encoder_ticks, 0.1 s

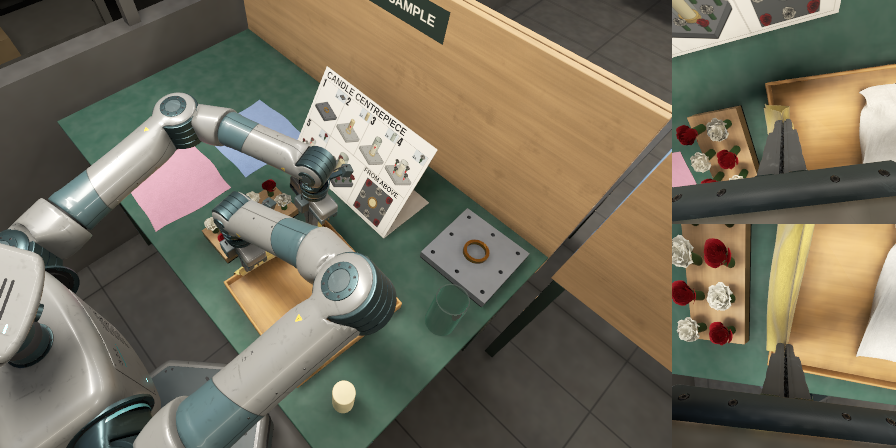R joints 115 11 -109 118 -74 61 -76, 440 56 104, 0 11 -99, -5 -99 -11, 2. L joints 97 15 -93 86 -85 95 -113, 636 45 102, 0 11 -99, -5 -99 -11, 2. Torso joints 592. Base. Camera 266 -463 1078, 36 40 -84, 75 -66 1
3362,2169,812,3392,1202,2741,1178,2,3153,2224,991,3024,1078,3134,761,2,592,0,0,2048

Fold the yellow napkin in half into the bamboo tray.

3352,2211,792,3434,1162,2703,1188,0,3149,2181,974,2998,1064,3144,776,0,593,0,0,2048
